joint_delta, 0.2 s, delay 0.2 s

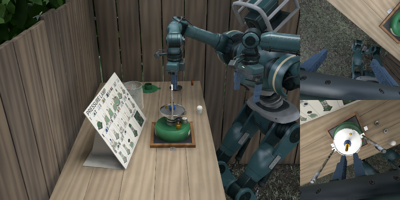R joints 115 18 -98 85 -67 92 103, 466 -41 263, 1 0 -100, -61 -79 0, 18. L joints -8 126 37 119 -46 93 -135, 314 273 332, 0 0 -100, 0 -100 0, 110. Torso joints 350. Base. Camera 1033 1196 881, -30 -84 -45, -93 36 -4

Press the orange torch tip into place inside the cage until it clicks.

R500499500499500500500500 L500500500500500500500500 B502566420
